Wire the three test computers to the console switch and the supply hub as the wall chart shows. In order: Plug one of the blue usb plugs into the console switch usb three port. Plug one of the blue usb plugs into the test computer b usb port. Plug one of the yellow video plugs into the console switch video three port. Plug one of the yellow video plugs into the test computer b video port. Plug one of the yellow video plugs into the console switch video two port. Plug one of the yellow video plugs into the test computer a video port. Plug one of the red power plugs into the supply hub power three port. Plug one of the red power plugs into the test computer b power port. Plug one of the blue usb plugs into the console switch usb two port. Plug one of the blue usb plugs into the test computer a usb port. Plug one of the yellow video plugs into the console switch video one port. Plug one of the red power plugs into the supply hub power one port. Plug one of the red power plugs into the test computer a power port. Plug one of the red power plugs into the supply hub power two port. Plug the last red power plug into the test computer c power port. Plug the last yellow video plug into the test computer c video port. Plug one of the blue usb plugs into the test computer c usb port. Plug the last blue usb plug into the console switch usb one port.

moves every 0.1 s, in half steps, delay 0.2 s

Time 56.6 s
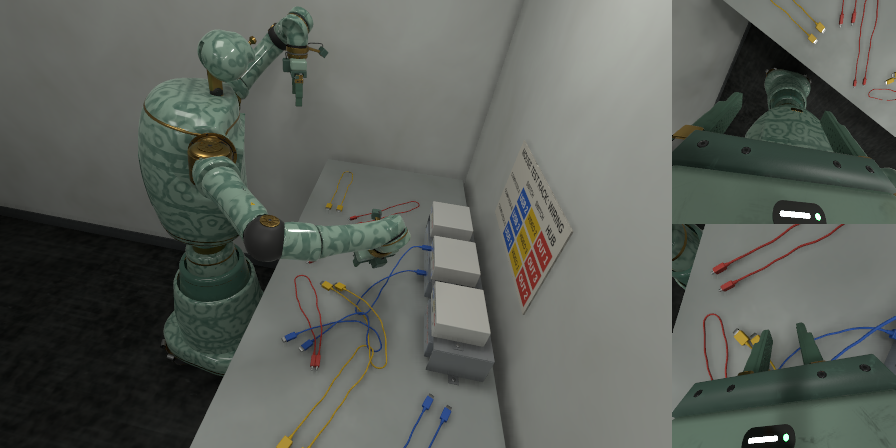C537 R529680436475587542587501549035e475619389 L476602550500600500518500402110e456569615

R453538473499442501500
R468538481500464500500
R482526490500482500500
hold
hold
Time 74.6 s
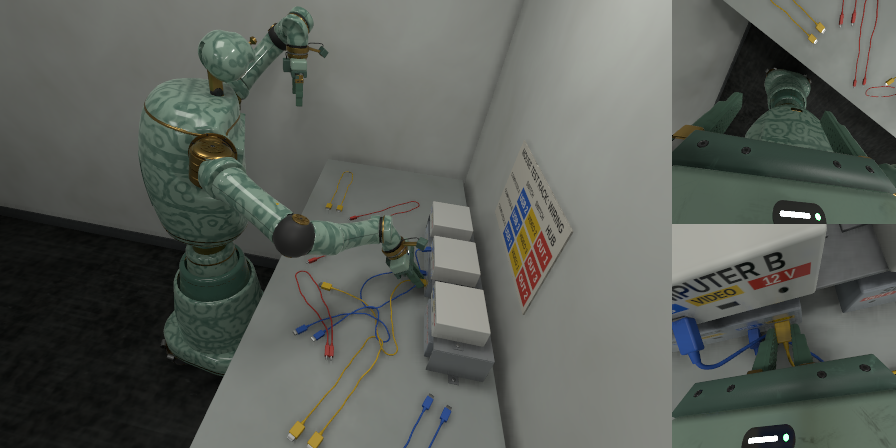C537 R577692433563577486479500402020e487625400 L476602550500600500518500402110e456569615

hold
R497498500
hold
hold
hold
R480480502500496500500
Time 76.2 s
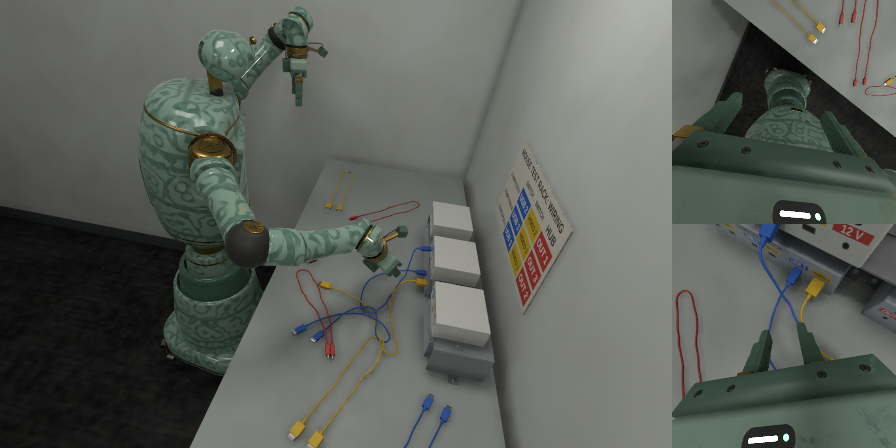C537 R551683436542582539568500427036e466619383 L476602550500600500518500402110e456569615

R448500500497418503500e515498507
R448500500497418503500
R446498499496420501500
R445500497496420501500
R445500494496418501500
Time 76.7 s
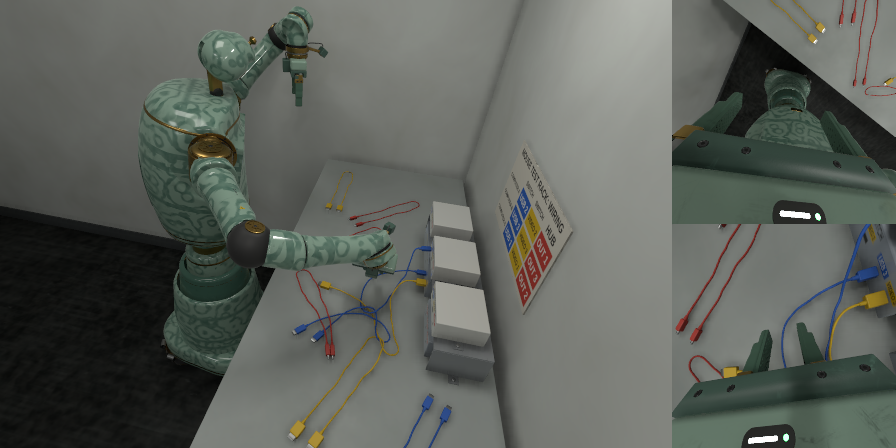C537 R538683436504584554600502491036e469619385 L476602550500600500518500402110e456569615

R444502493496418498500
R442502491496418498500
R441502487496420498500e521496513
R441504487496420498500e515494510
R437506486497420497500e507498504
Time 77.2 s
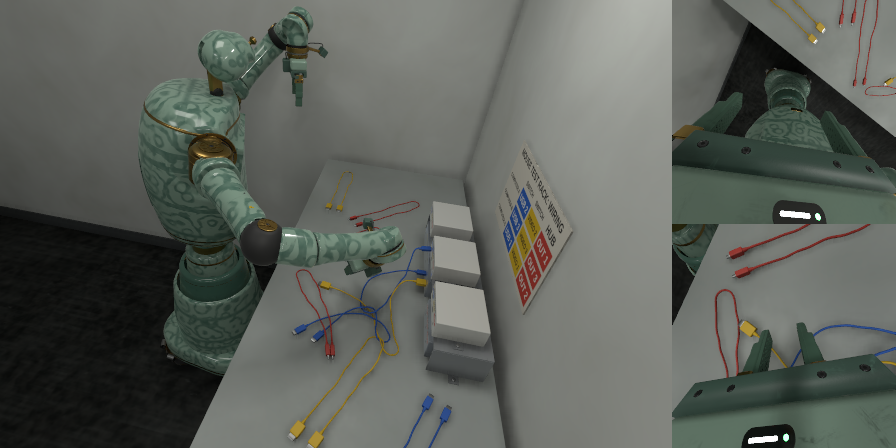C537 R523683433468586540580502559036e474619388 L476602550500600500518500402110e456569615

R434510485499422499500e500502500
R445520486499440499500
R462528489499460499500
R479520495500480500500
hold
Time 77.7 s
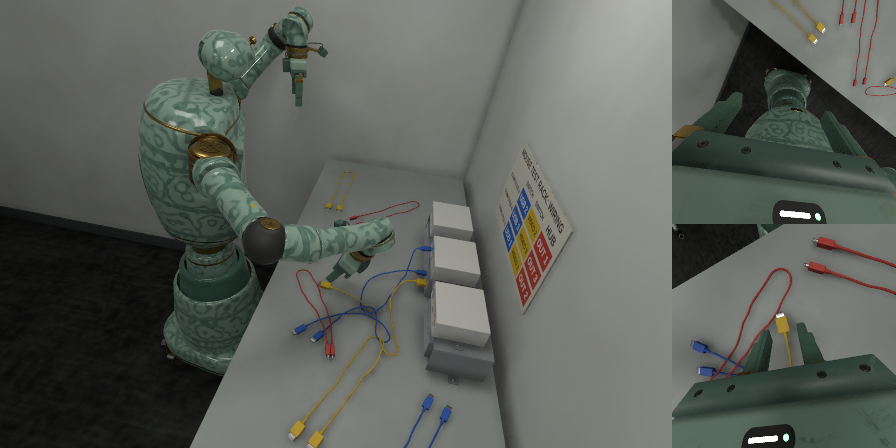C537 R509687430453587516535502594036e474620388 L476602550500600500518500402110e456569615

hold
R500498500
R500502500
R497518503500502500500
R494534506500504500500
R494536506
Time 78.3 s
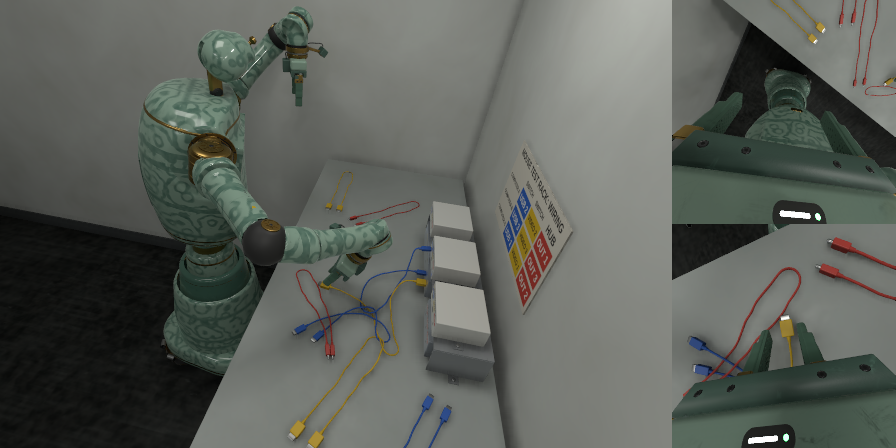C537 R508690430452586515532502595036e474621388 L476602550500600500518500402110e456569615

R498528504
R499520501
R500512500
hold
R500500500
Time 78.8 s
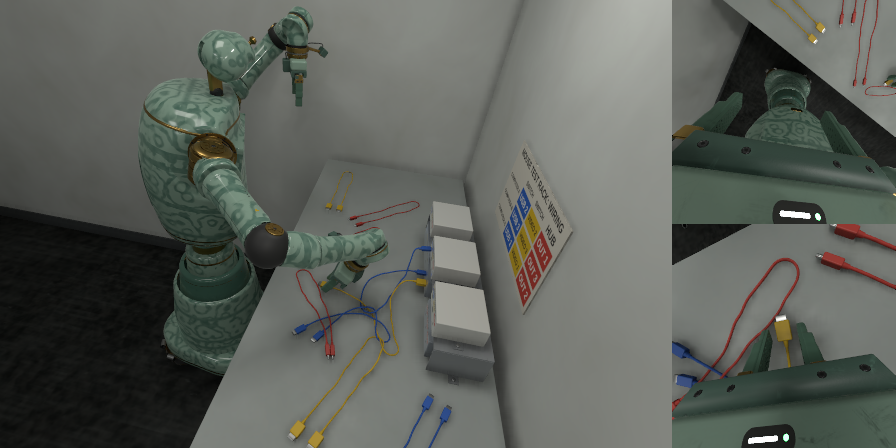C537 R508697431452586515533502594036e475624389 L476602550500600500518500402110e456569615

R500500500500500500464
hold
hold
hold
hold
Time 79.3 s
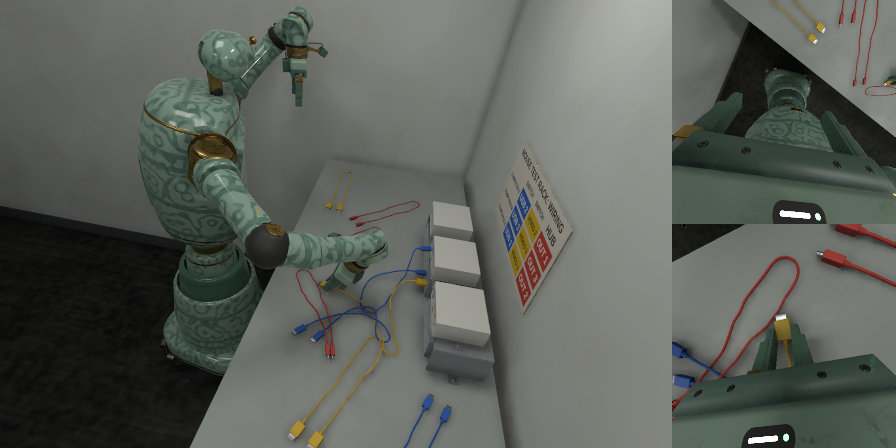C537 R508697431452586515533502594020e475624389 L476602550500600500518500402110e456569615

hold
R501470501499504499500
R506438503499512499500
R514422509500536500500
R524422513501560501500
R532428514501572501500
R538434514501576501500
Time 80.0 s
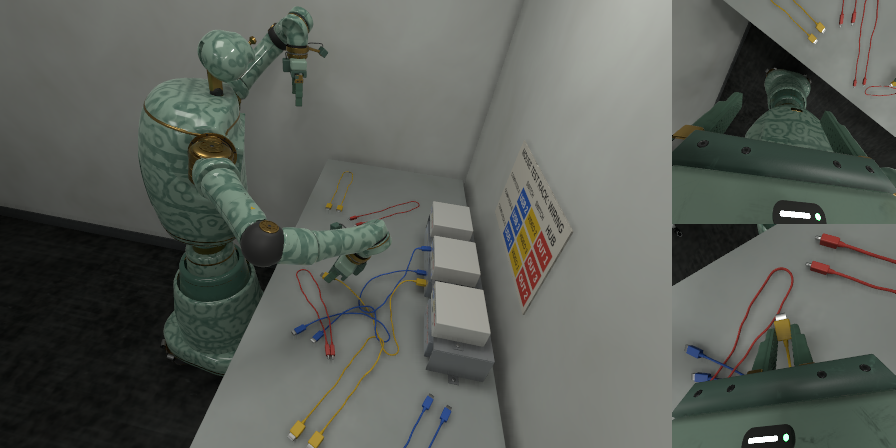C537 R510685432456587523550502586020e471619386 L476602550500600500518500402110e456569615

R539442515501578501500
R542448515500580500500
R546456514500580500500
R551460513501582499500
R551466513501582499500
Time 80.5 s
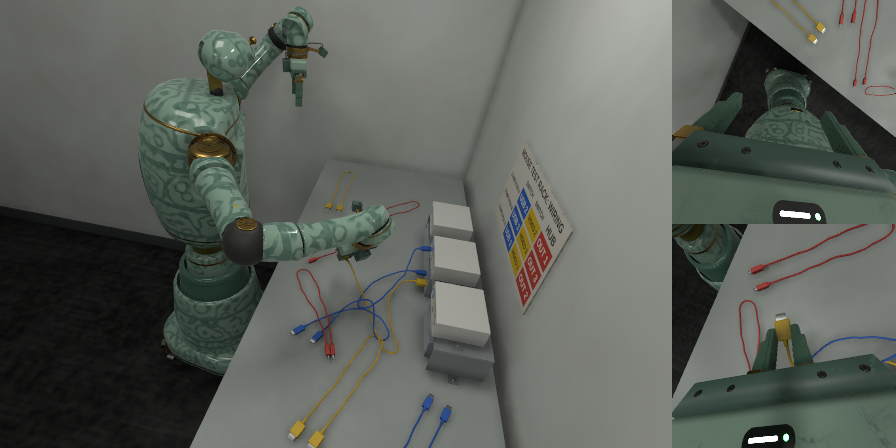C537 R521670436482587545595502532020e464616382 L476602550500600500518500402110e456569615

R553472513501580499500
R558482511501580499500
R561490512500580497500e507492502
R562496510500580497500e514490506
R561500509500580497500
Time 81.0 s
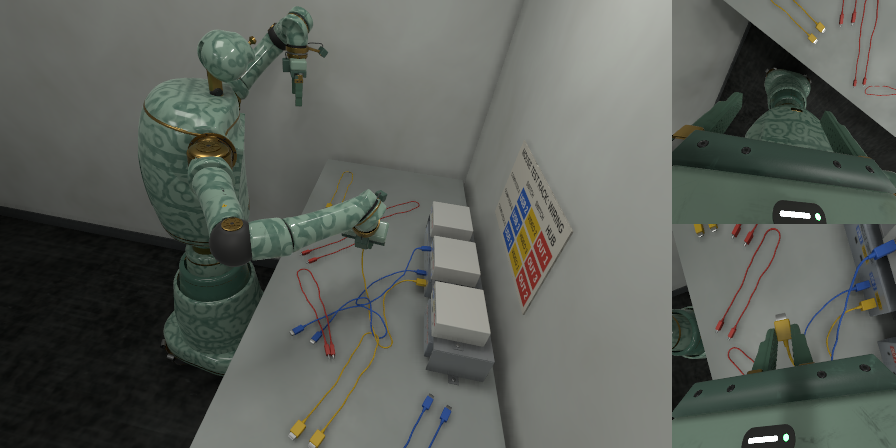C537 R534663439515587546594501467020e461615381 L476602550500600500518500402110e456569615

R561508509501580499500
R561514509499580499500
R561520509499580499500
R562524507499580499500
R568530502499578499500
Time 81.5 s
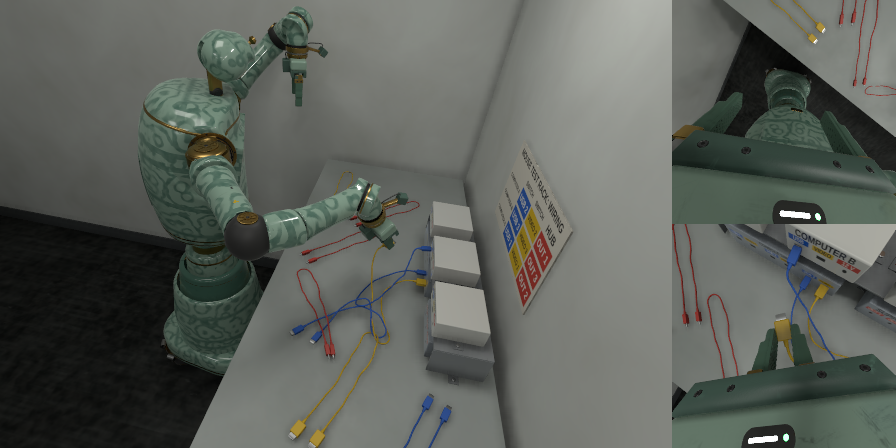C537 R552664441546587519541499409020e472613387 L476602550500600500518500402110e456569615

R572532498499572499500e577496564
R567530495499552499500
R555522492497530497500
R530512494
hold
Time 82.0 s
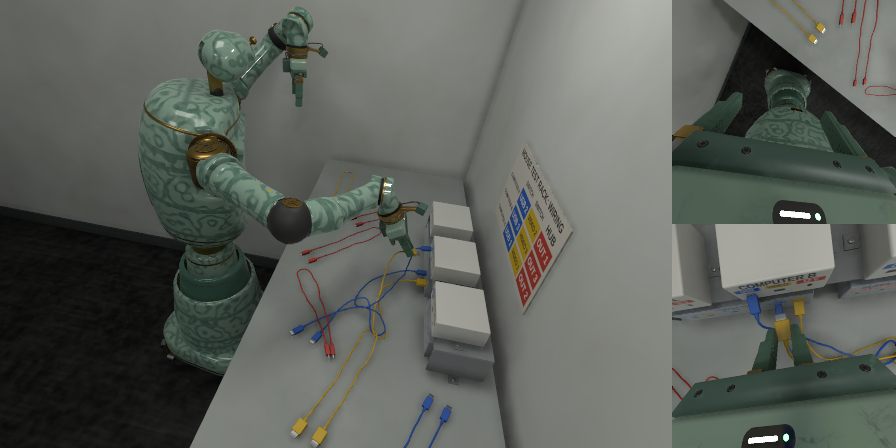C537 R570671441550586490483498401020e489614401 L476602550500600500518500402110e456569615

R499500499
hold
R501500499
R509500497500502503500
R514500495
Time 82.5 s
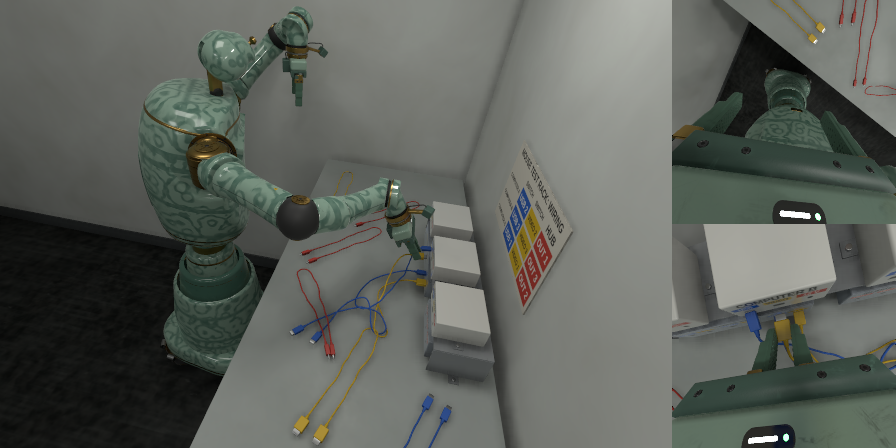C537 R572672441551585488480497402020e489614402 L476602550500600500518500402110e456569615

R516500496
R514500498
R514498498
R514498498
R513500496
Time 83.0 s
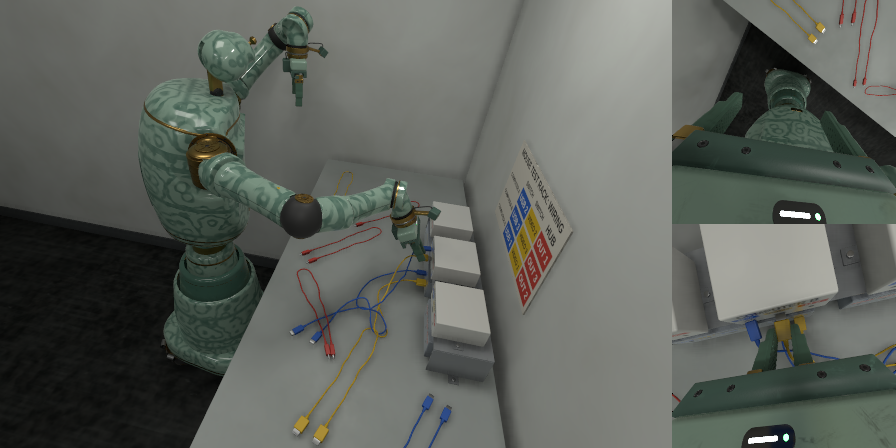C537 R576673440549586487480497402020e491614404 L476602550500600500518500402110e456569615

hold
hold
R517500495
R526500492
R524500494
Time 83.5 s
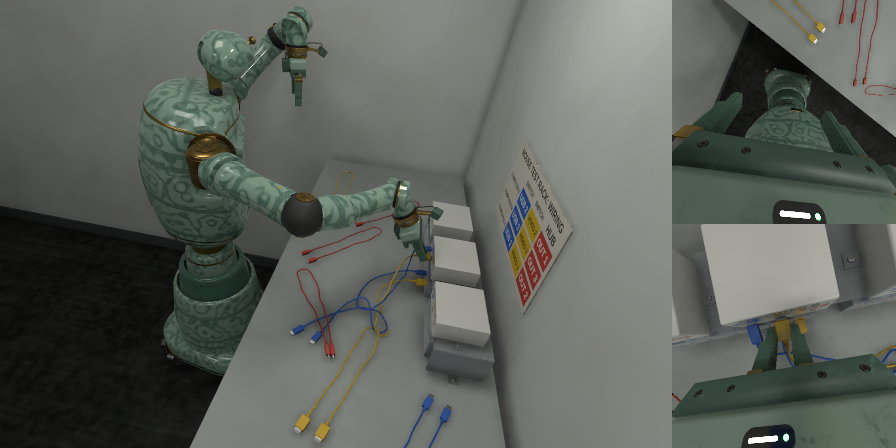C537 R577672439549586487480497402020e492614404 L475602550501600500518500402110e456569615

hold
hold
hold
R506502497
R496502498
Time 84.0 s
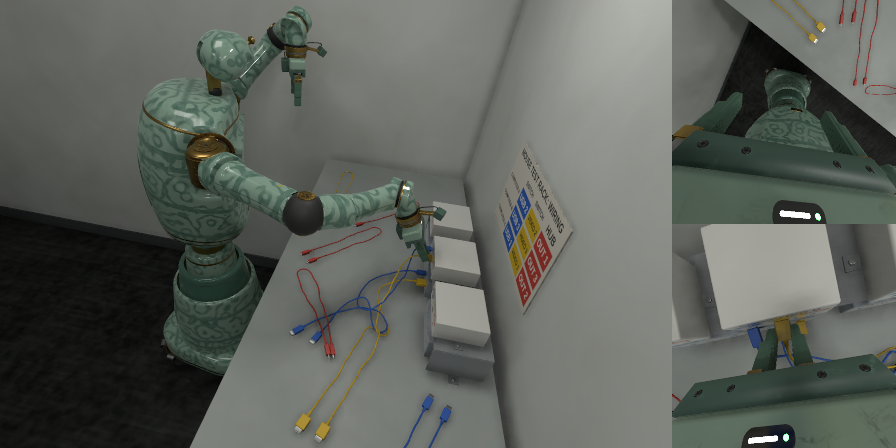C537 R578672439548587488480497402020e493614406 L475602550501600500518500402110e456569615

R494500500500500497500
R494500500
hold
hold
R496500501500500503513
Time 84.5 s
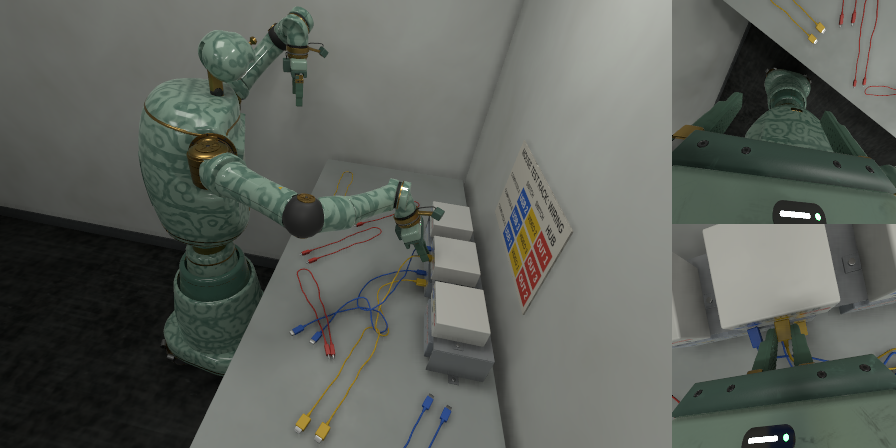C537 R578672439550586487480497402020e492614404 L476602550500600500518500402110e456569615

hold
hold
R499498499500500500500
hold
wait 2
R477478497500502500500
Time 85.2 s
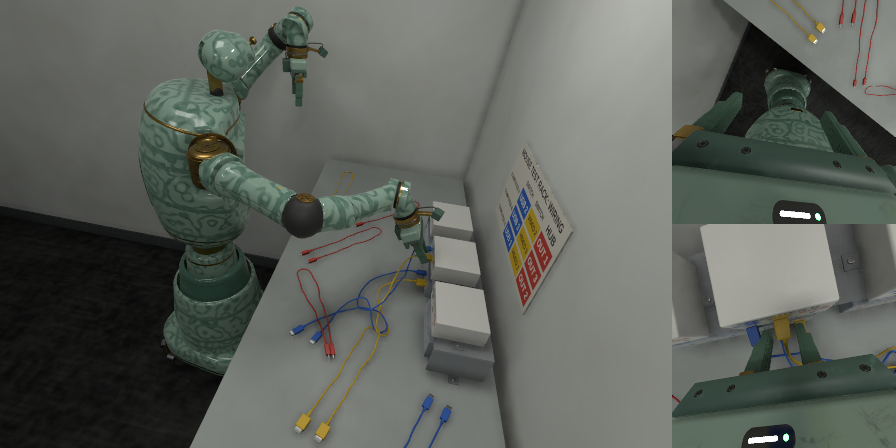C537 R577673439549586487480497402033e492614404 L476602550500600500518500402110e456569615

R457460486500504500500
R440462455499516499500
R433480423499530499503
R436498403499538499500
R441510397499544499500
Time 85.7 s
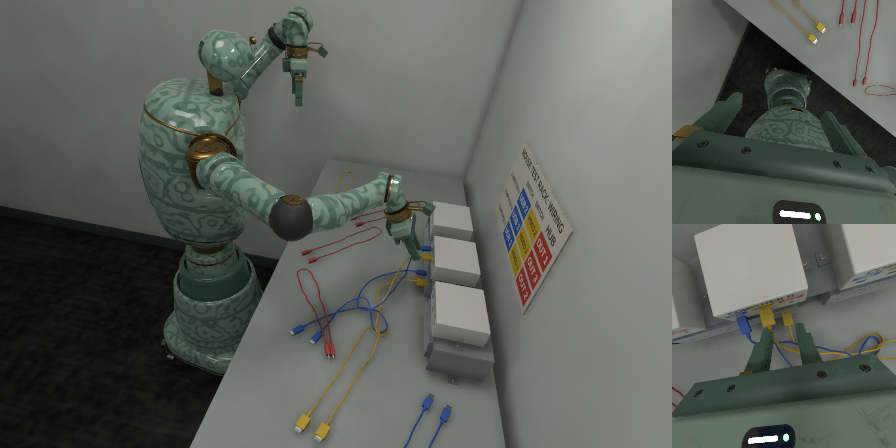C537 R568666433549586483472497404033e486612398 L476602550500600500518500402110e456569615

R443516394499550499500e451500463
R443518394499554499500
R443516397497556497500
R441516397496558498500
R441516397496560498500
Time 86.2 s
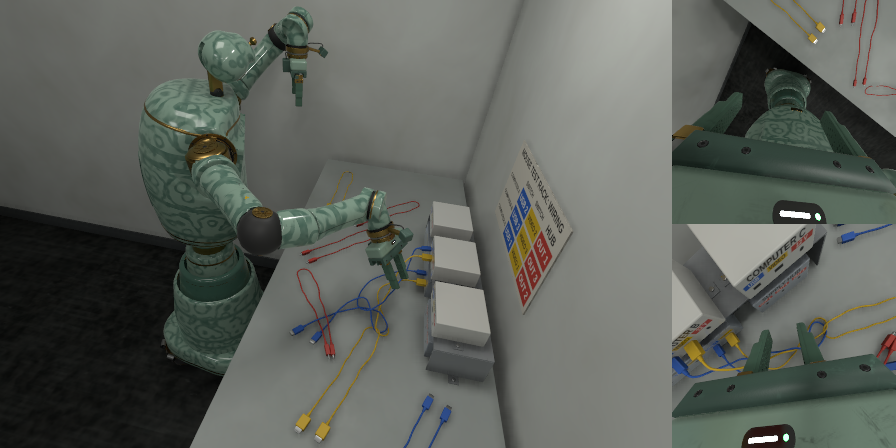C537 R551669404538584461431498427036e470613386 L476602550500600500518500402110e456569615

R442516398496560498500
R440518399496560498500
R439518401494562500500
R439516401494562500500
R440514402494560500500
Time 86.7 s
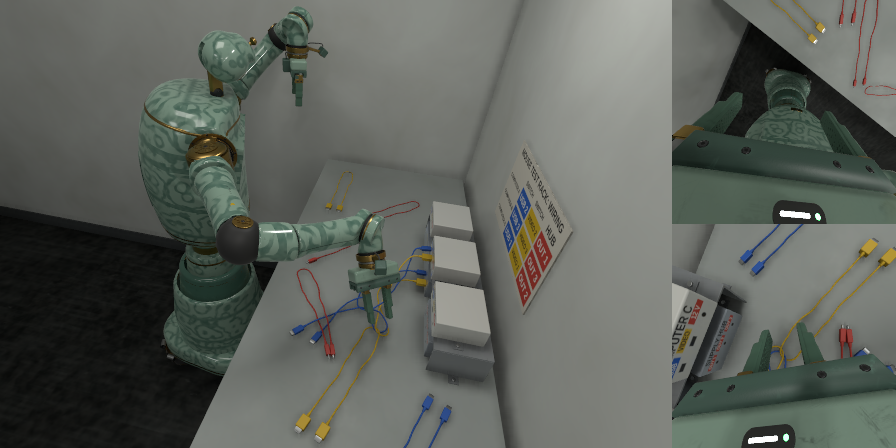C537 R536674377514581443404498473036e462615381 L476602550500600500518500402110e456569615

R440516402494558500500
R439516404496554501500
R439516404496550501500
R440516402496548501500
R442520404496544501500
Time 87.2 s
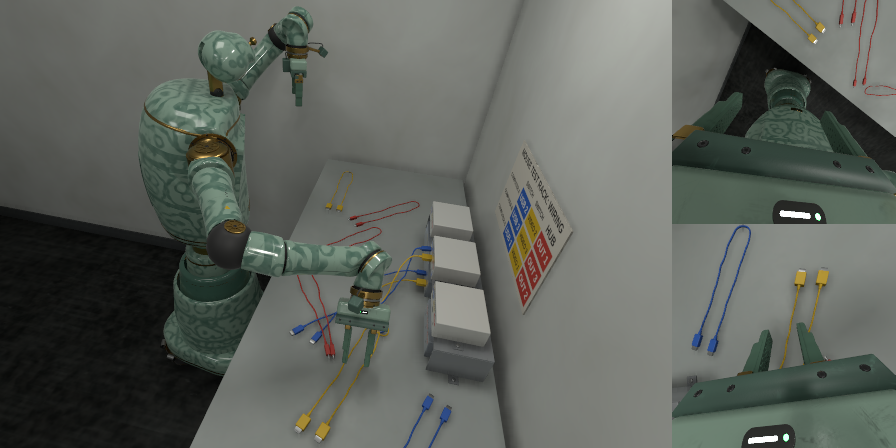C537 R520678352484579440403498524036e459616380 L476602550500600500518500402110e456569615

R444524409497538500500
R458532432497526500500e510502505
R474536455497514500500e513502507
R489522480
R496508493500502500500
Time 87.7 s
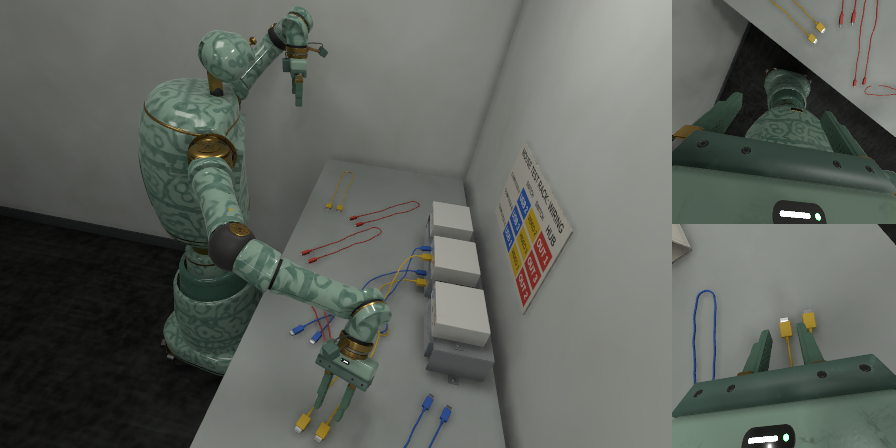C537 R507685332466577446414498551036e461618381 L476602550501600500518500402110e456569615

hold
hold
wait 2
R501500501
hold
hold
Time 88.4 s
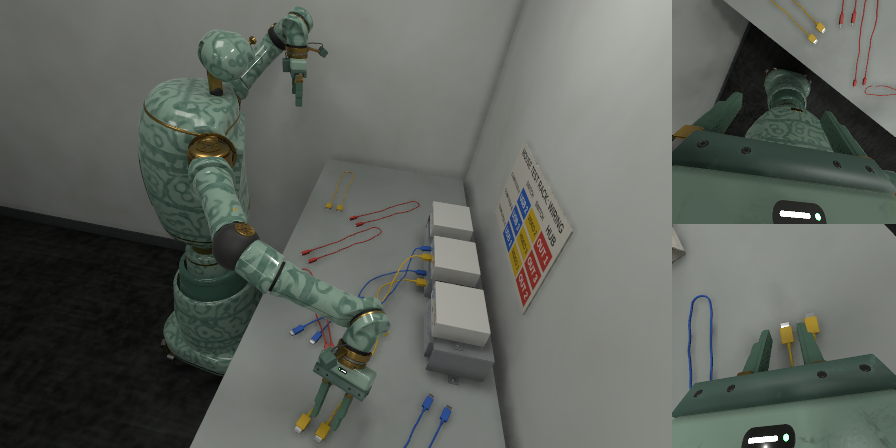C537 R507686331465577446415498552036e462618381 L476602550500600500518500402110e456569615

hold
R499518501
R500536503500498500500
R500540503
R500530500
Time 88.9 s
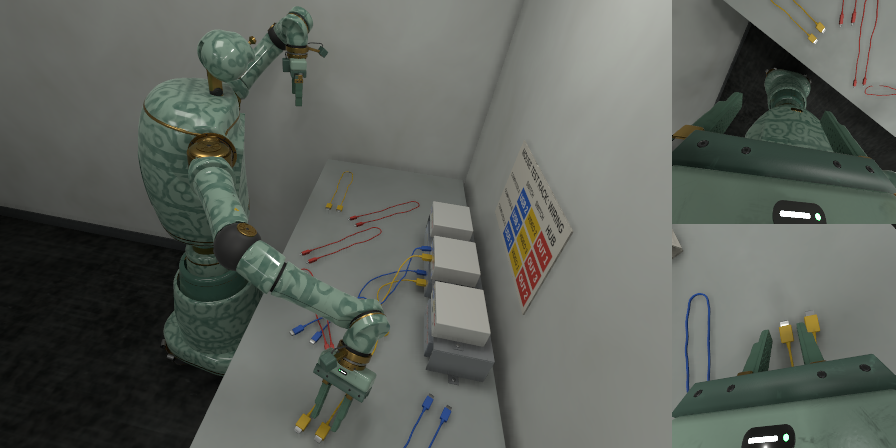C537 R507690331466577446414498552036e463619382 L476602550500600500518500402110e456569615

R500520500
R499512501
hold
hold
hold
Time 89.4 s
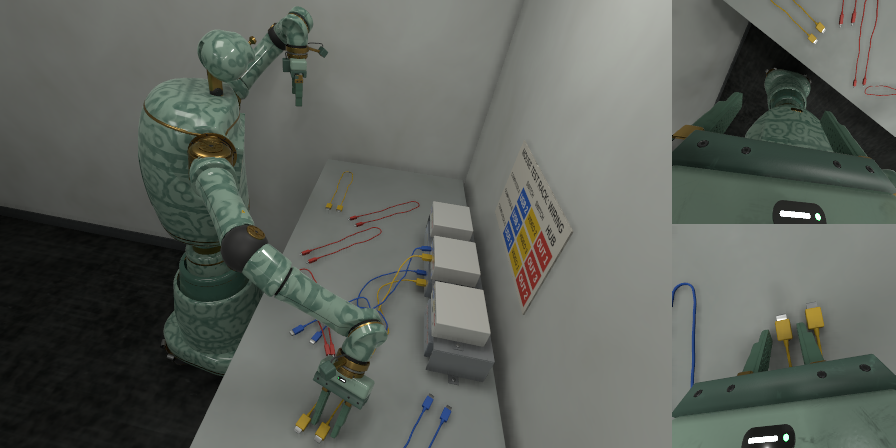C537 R507695331466577446414498551036e465621383 L476602550500600500518500402110e456569615

R500500500500500500464
hold
hold
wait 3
R500468503
R503434506500494500500
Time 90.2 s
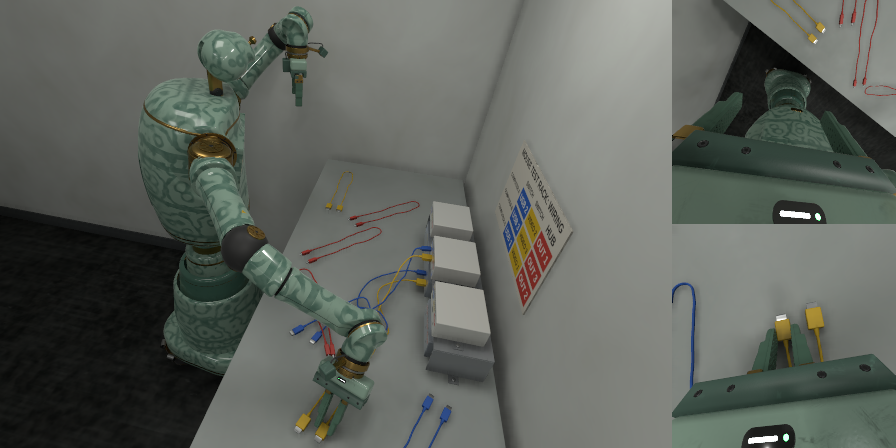C537 R507695331466577446414498551020e465621383 L476602550500600500518500402110e456569615

R509410519500480500500
R518400530500468500500
R524400543500458500500
R528408553499450501500
R536424567497444500500
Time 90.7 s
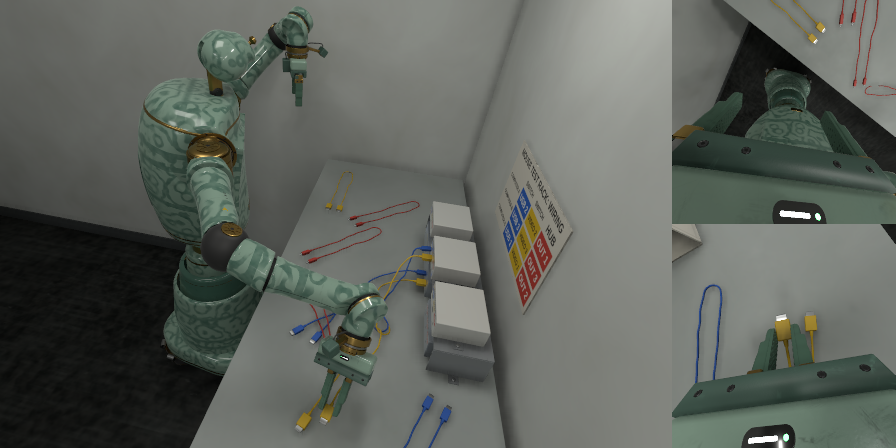C537 R510676336476577441407498536020e452616378 L476602550500600500518500402110e456569615

R540442580497442500500
R544462590499438501500
R545478597499436501500
R545490600500436500500
R547496602500434500500
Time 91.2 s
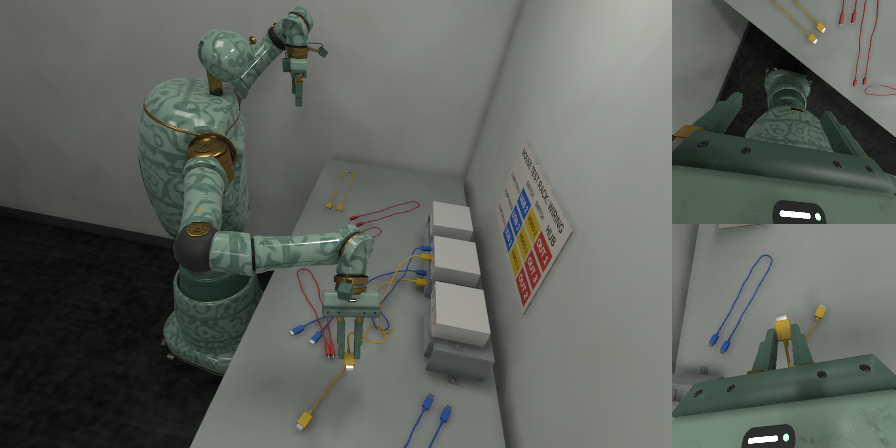C537 R521661356508577436401498485020e445615376 L476602550500600500518500402110e456569615

R545500603500434500500e499506501
R545500606500434500500
R544500607500434500500
R544498610500436500500
R542498611501440499500
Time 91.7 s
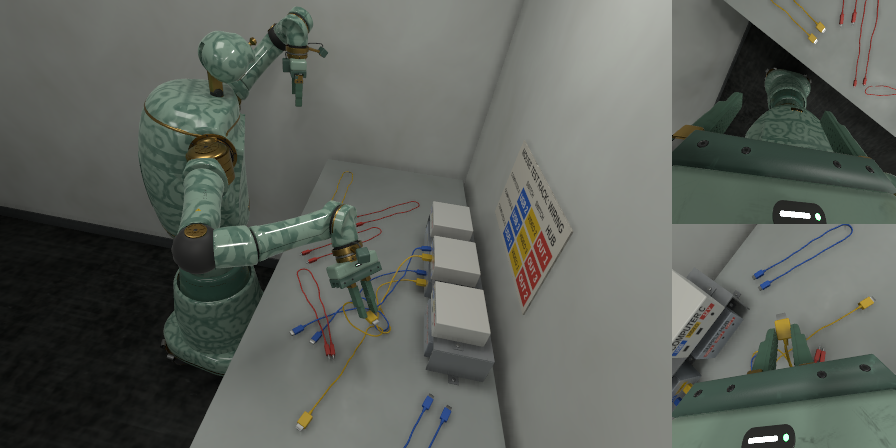C537 R533661382541577451426497433020e446616376 L476602550500600500518500402110e456569615

R544500613501442499500
R542500614500446500500e546490511
R541500616500454500500e558486517
R541498616501466499500e570480525
R541502613501478499500
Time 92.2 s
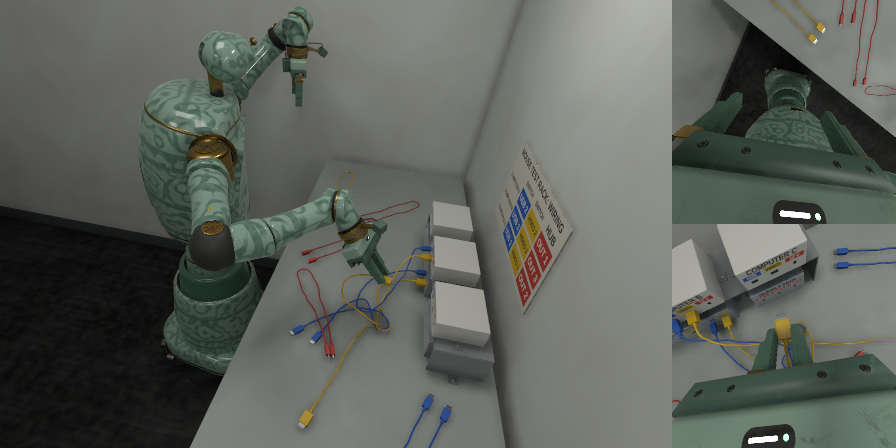C537 R544661411559577477468496405020e457614379 L476602550500600500518500402110e456569615

R541504610
R539512609500496500500
R540528603
R540546594
R540568577e572514570
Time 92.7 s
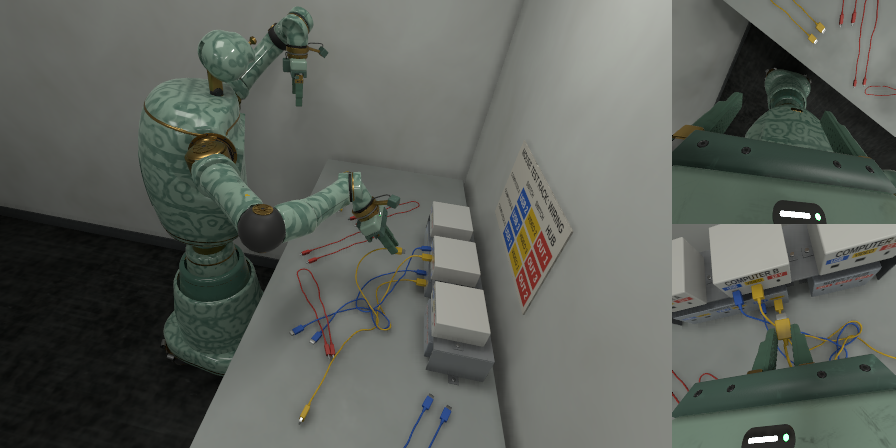C537 R554662437562577485480496402020e475611389 L476602550500600500518500402110e456569615

R541582563
R545590548
R553588535
R556566519
R551540504501500499500
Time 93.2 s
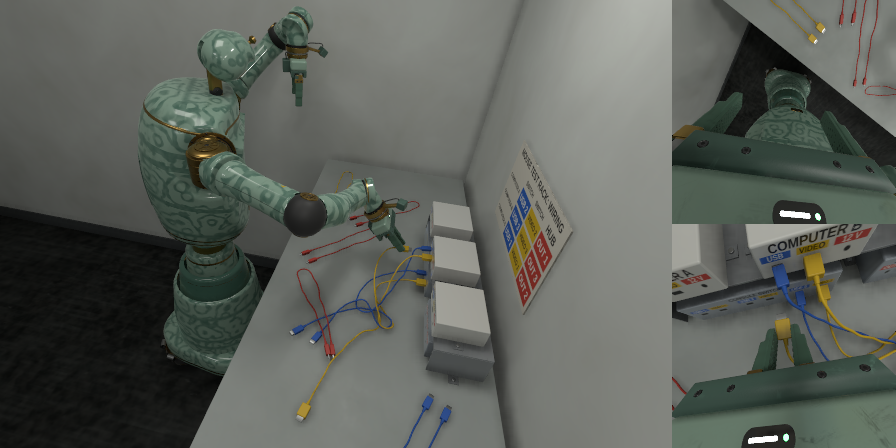C537 R568683457563576485481496402020e496618410 L476602550501600500518500402110e456569615

R531516495
R510504496
hold
hold
hold
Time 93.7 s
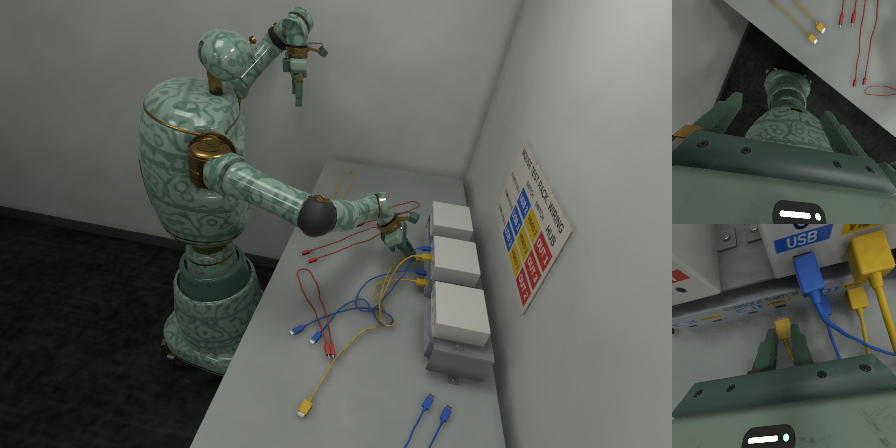C537 R576691459563576485481497402020e498622415 L476602550501600500518500402110e456569615

hold
hold
R499498499
hold
R499498499
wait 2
R509500497501500504500
R516500496503498509500
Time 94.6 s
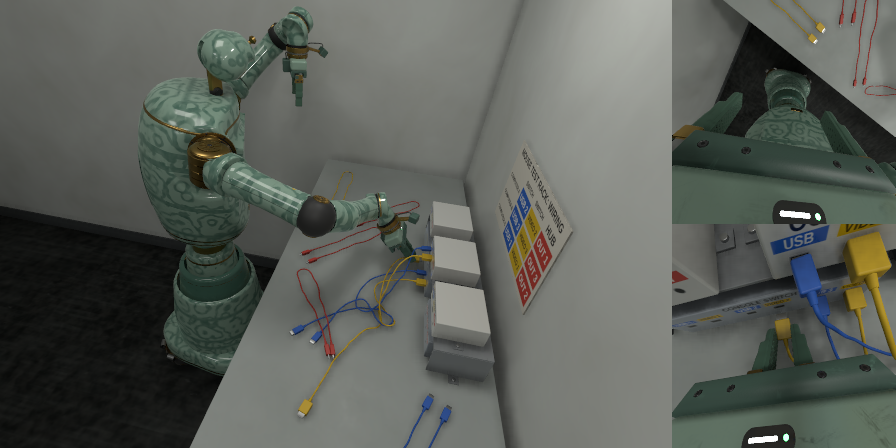C537 R576690458563576485481497402020e498622415 L476602550500600500518500402110e456569615

R517498498
R514498498
R513498496
R516500496
R516500496500502500500
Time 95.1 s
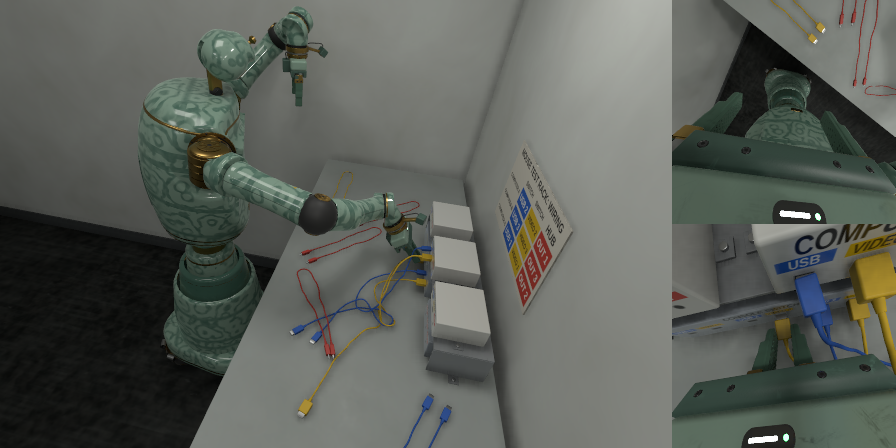C537 R579690457560579487482497402020e499622416 L475602550501600500518500402110e456569615

hold
R510500496
hold
hold
R519500493e506496506
R529500492e508496512
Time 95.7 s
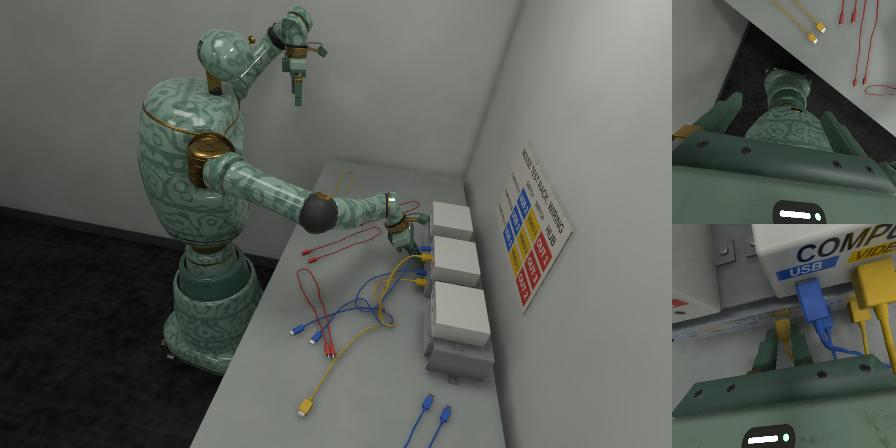C537 R580690457559580486481497402020e500622417 L475602550501600500518500402110e456569615

hold
R521500494
hold
hold
R507500496
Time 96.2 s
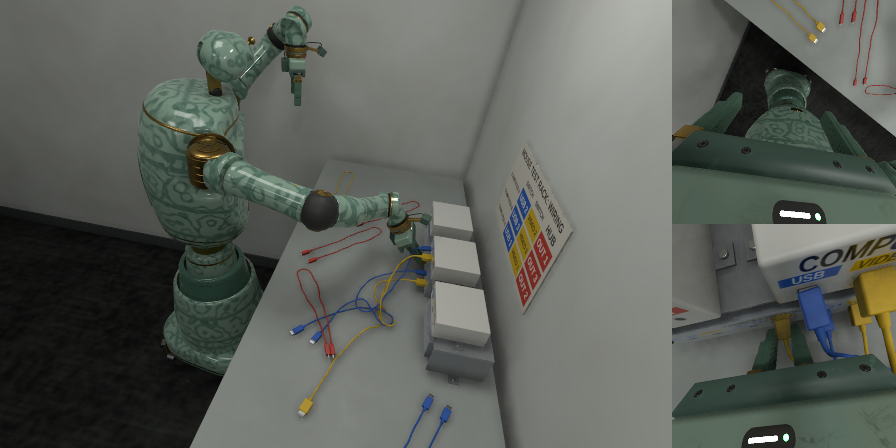C537 R581690457557581487481497402020e500621419 L475602550501600500518500402110e456569615

R496500498
R493500498
R494500500
hold
hold
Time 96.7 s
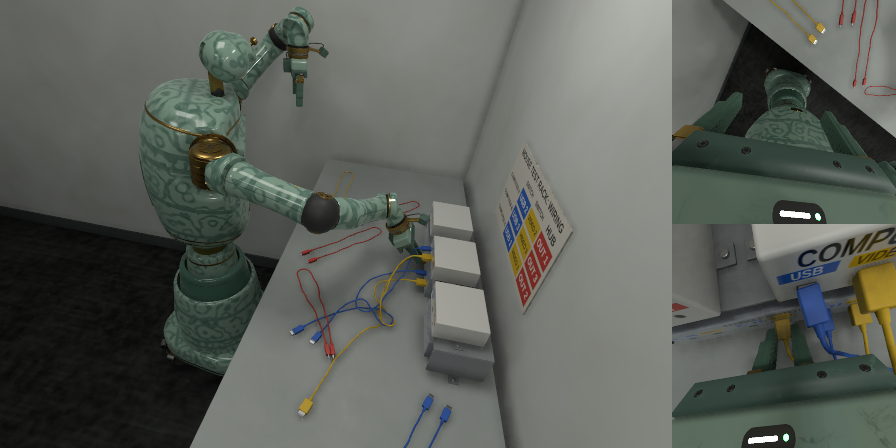C537 R581690457560579486481497402020e500621417 L476602550500600500518500402110e456569615

R494500500499500501513
hold
hold
hold
hold
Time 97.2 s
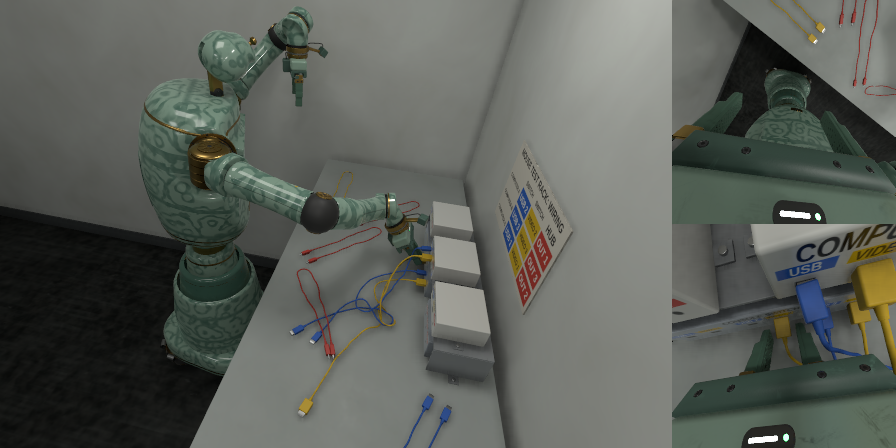C537 R580691457559579486481497402033e500621417 L476602550500600500518500402110e456569615

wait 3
R482474501
R460450499500504500500
R437434486501512501500
R423432468501522501503
R419440447500530503500e465462451
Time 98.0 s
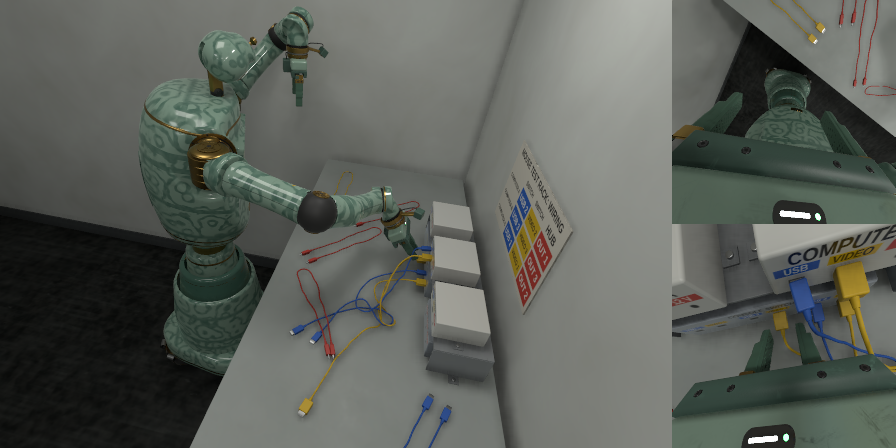C537 R573682456559579484478497403033e497617412 L476602550500600500518500402110e456569615

R421454431500536503500e460466449
R426468419501540504500
R430480409501542504500
R438488399501544504500
R439496395501546504500
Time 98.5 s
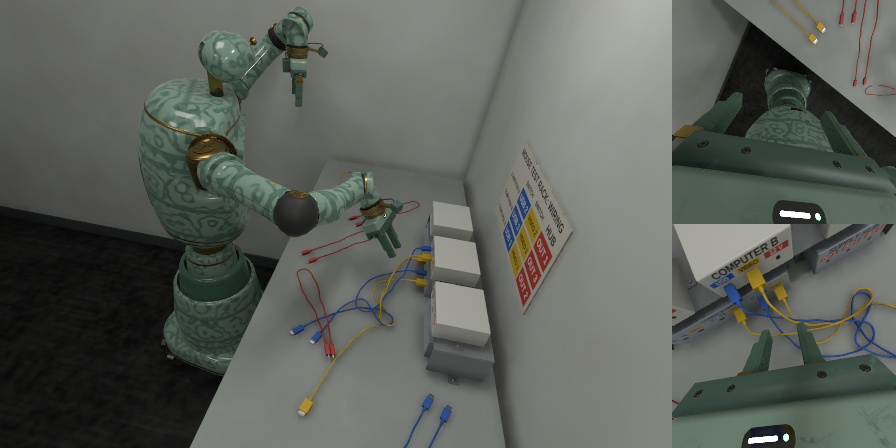C537 R553671438550580468449498414036e486610398 L476602550500600500518500402110e456569615

R442498395501550504500
R443500397500550503500
R443500397500552503500
R443500397501552504500
R442500398503552503500
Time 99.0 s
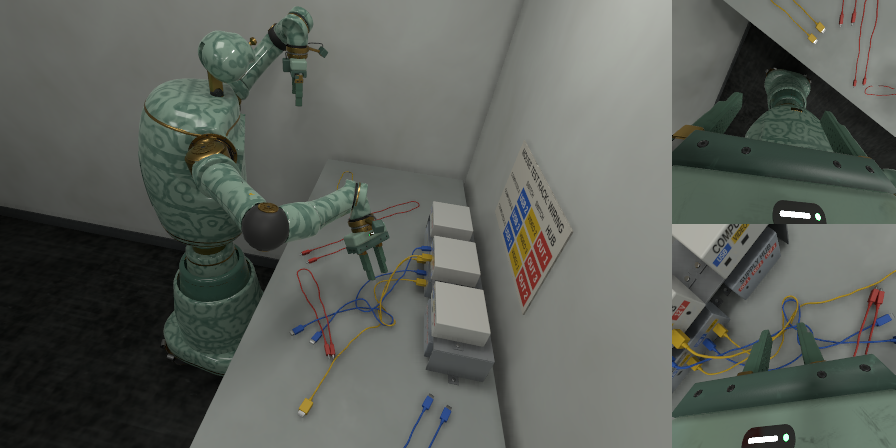C537 R538670411531582452418498443036e472611387 L476602550500600500518500402110e456569615

R443500399501552501500
R443498399501552501500
R443498399501552501500
R443500399503550500500
R442500401503548500500
